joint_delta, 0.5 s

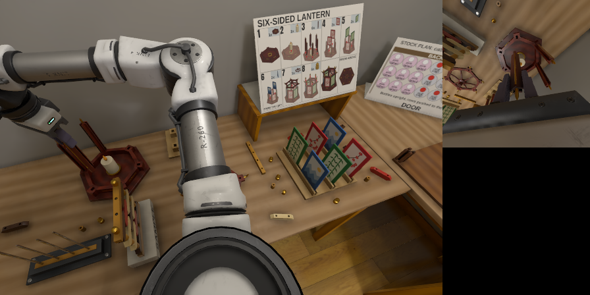R joints -4 105 -88 94 -82 95 -62, 592 409 264, 13 -5 -99, 34 94 0, 24. Torso joints 676. Base. Head 0 52. Camera 245 0 681, 62 0 -79, 0 -100 0

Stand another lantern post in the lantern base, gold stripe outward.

R448470457498471470578476 B500500500 E500499
